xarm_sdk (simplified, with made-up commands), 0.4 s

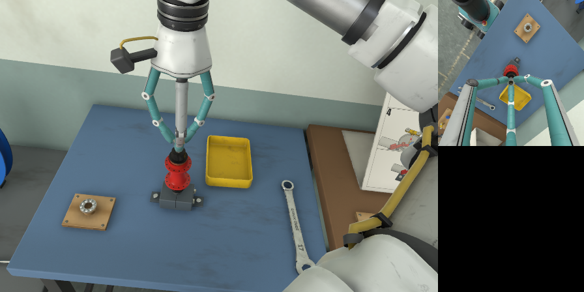R 460 -153 177, 0 0 -100, 99 13 0, 12, tips 0 -12 199, 11 6 200, -10 7 199. Camera 86 -187 554, 70 -6 -71, 2 -99 11
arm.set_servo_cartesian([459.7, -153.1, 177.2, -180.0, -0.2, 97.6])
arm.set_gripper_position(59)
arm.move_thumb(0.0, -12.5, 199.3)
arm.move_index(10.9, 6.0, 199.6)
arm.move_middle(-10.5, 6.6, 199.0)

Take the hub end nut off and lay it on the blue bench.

arm.set_servo_cartesian([449.2, -198.5, 183.1, -179.9, -0.1, 73.8])
arm.set_gripper_position(0)
arm.move_thumb(0.0, -2.3, 195.4)
arm.move_index(-3.0, -3.6, 193.6)
arm.move_middle(1.4, -0.3, 194.3)
